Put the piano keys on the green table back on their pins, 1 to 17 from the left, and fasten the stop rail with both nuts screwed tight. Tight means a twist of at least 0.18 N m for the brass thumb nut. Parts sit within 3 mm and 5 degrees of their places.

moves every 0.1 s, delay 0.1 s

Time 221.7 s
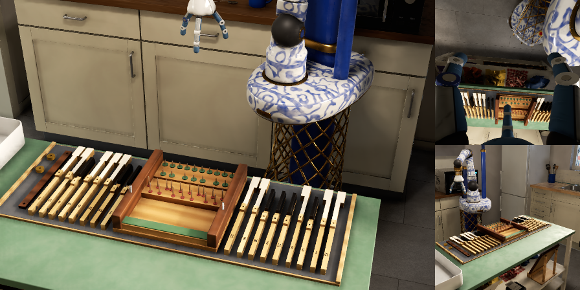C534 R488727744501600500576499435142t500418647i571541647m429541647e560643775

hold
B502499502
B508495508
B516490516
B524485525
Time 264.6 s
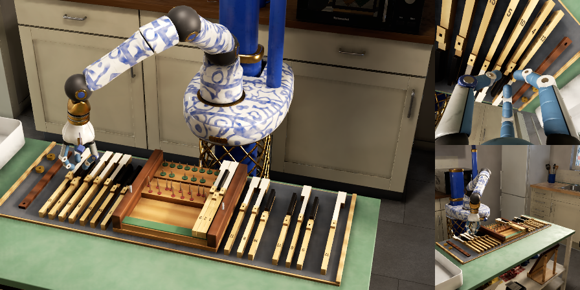C534 R398779639489599505405488529025t500480646i518510646m483510647e474682662

R491525501500500502500
R497519501
R499511500
R500505500
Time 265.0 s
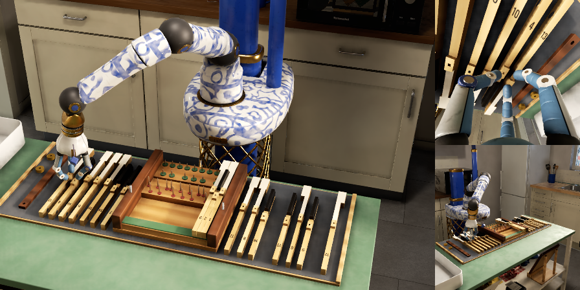C534 R395787639487599505405486529025t500480646i518510646m483510647e471687660

hold
hold
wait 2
R501503501
R501507501
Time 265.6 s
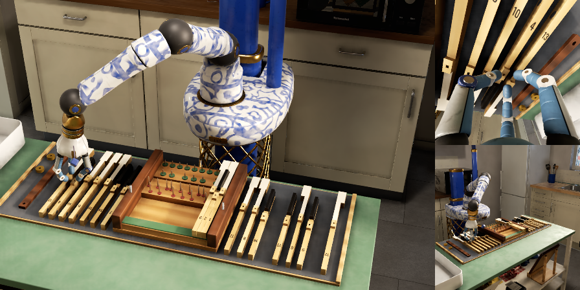C534 R395787639487599505405486529025t500480646i518510646m483510647e471687660

R500510501
R500511501
R500509501
R500507500
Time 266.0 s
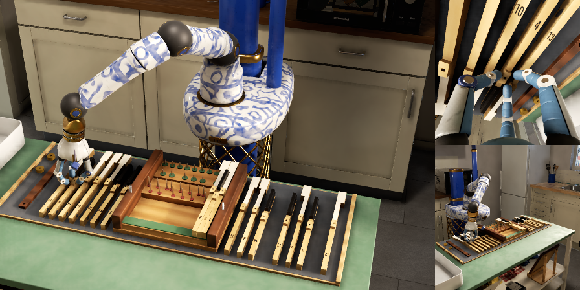C534 R395792640487599505405486529025t500480646i518510646m483510647e470689659

R500504500
hold
hold
Rt500502500i499499500m502499500
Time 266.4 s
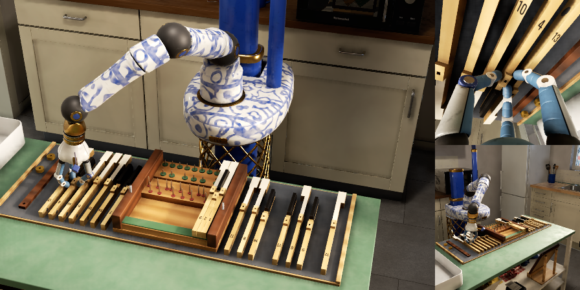C534 R395793640487599505405486529024t500480646i518510646m483510647e470689659

Rt500504500i494496500m504498500
Ri492495500m504498500
Rt500499500i496498500m501500500
Rt500505498i496497497m507496497
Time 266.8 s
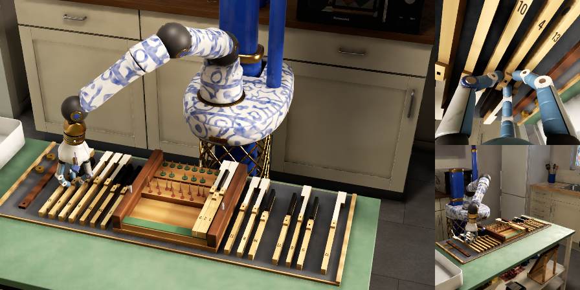C534 R395793640487599505405486529018t500482647i513508647m485509647e470689659

Rt500515492i486491490m518489489
Rt500524486i477485481m526484480
Rt500525485i479485483m522484482
R500499500t500526485i483484486m515484486
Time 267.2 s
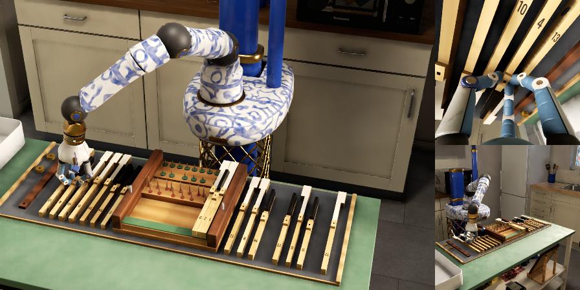C534 R395793640487599505405486529006t500484645i506507642m495507642e470689659

R500497500t500524486i480485483m519485483
R500494500
R501489500
R501485500
